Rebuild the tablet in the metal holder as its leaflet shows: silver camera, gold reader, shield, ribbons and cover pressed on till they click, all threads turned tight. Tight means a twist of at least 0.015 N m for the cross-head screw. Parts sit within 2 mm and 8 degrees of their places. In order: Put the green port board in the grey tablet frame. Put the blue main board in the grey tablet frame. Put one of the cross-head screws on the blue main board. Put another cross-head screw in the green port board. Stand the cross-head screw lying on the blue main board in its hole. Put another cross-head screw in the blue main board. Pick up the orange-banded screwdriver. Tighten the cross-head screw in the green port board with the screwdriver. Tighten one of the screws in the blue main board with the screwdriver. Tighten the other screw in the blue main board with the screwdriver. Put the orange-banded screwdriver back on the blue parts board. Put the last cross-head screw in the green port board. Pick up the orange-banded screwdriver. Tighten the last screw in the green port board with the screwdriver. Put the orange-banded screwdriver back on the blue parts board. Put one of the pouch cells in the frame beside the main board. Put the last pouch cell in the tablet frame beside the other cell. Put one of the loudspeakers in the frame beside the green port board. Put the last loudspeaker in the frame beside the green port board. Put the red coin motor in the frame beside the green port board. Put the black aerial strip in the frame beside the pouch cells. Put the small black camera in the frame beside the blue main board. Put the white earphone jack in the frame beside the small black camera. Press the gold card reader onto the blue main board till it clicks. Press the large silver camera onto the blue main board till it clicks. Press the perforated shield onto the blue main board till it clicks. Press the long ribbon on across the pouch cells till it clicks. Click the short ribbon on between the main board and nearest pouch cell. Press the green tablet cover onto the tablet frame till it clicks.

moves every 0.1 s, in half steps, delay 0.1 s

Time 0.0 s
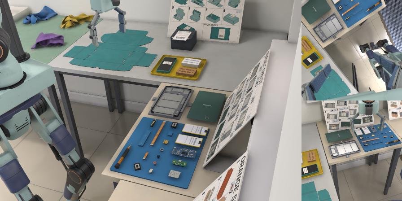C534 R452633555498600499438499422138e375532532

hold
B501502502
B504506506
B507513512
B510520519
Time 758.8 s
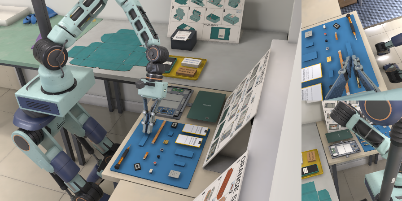C534 R484704502481587455408500540005e455593592

hold
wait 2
R500500500497502501500
hold
hold
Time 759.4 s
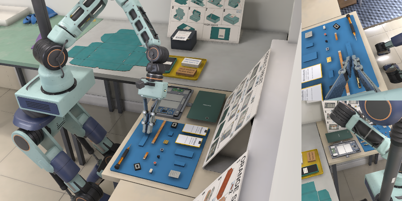C534 R484704502480586454409501541005e455594593

R500500500499500502500
hold
hold
hold
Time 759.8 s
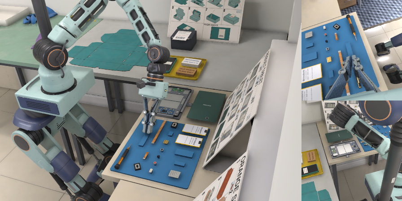C534 R484704502479586454409500541005e455595593

R498500499500506500500
R500500500500512500500
R500500500
hold
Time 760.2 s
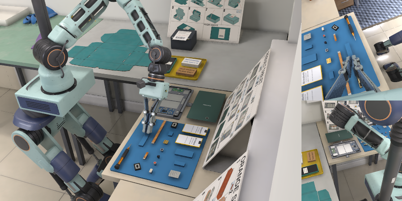C534 R484704502477586455411500545005e456596593

hold
hold
R500502500
hold
hold
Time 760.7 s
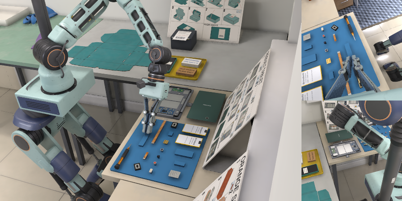C534 R484704502477586455411500545005e456596593

hold
hold
R500502500
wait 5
R500500500
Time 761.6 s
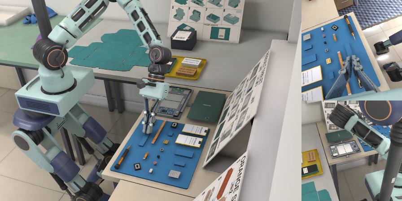C534 R484704502477586455411500545004e456596593

hold
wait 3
R500498500
hold
hold
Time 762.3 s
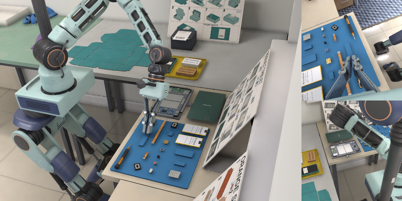C534 R484704502477586455411500545004e456596593

hold
R500498500
R500496500
R500494500
R500494500
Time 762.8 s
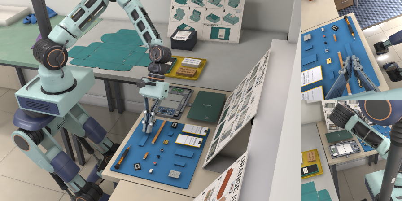C534 R484703502477586455411500545004e456596593

hold
hold
hold
R505494509
R511488519
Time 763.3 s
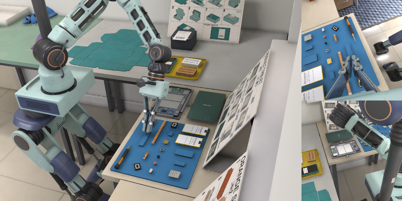C534 R484703502477586455411500545004e455595594

R520488536501498498500
R527492553503496499500
R536496568502494501500
R541498576500494500500
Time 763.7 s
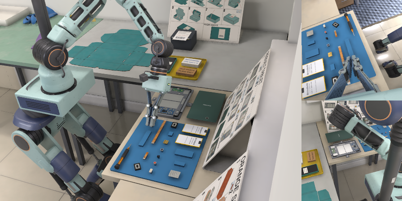C534 R489700511478587455410500543004e451595599

R542498578501496498500
R542498578503496499500
R542500578503494499500
R544502579503494499500
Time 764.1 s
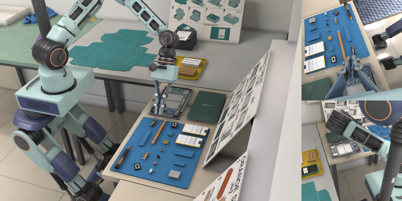C534 R498700528481587455408500540004e448598605

R542502578503494499500
R542502578503494499500
R542502578503496499500e497524521
R544504579503496499500
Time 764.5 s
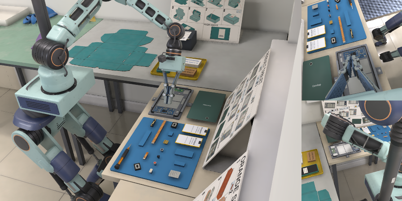C534 R508700546483588455407500536004e446602610

R542506578503494499500
R541506576503494499500
R537506569501494498500
R532510558501496498500
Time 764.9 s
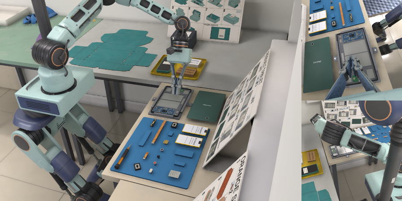C534 R517701563485588455405501532004e447608613

R524510543503498499500
R515510525
R507506512
hold
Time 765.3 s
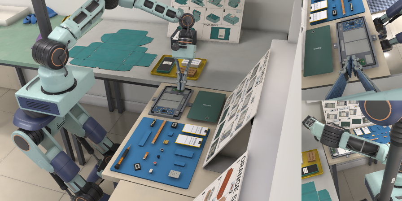C534 R521703571486589456405501531004e449611613

hold
hold
R500502500498498499500
R500504500496498498500
